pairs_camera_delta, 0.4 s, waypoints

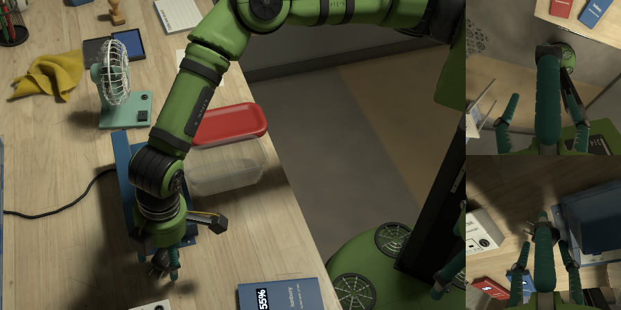R -119 178 936, -4 68 73, -49 -65 57, 63. L 290 145 656, 2 64 76, -87 -37 34, 102. Camera 1761, -2 -64 -76

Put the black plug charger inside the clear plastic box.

R: position x=+0 y=+1 z=+2 rotation rx=-0.1 ry=-0.1 rz=+0.1 | L: position x=+0 y=-1 z=+0
